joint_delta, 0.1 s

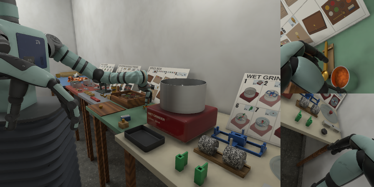R joints 30 140 -57 138 84 -13 45, 310 -429 261, 0 0 -100, 100 0 0, 81, tips 13 -10 103, 18 89 104, 3 90 105. L joints 49 25 -34 68 47 -117 129, 589 255 68, 0 0 -100, -50 -87 0, 39, tips 13 -4 104, 13 -75 106, 5 -36 62. Torso joints 301. Base. Camera 445 -671 364, 10 97 -24, 99 -10 -2

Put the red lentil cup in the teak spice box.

L496502501505501499500501t500500500i500500500m500499499 B500500500
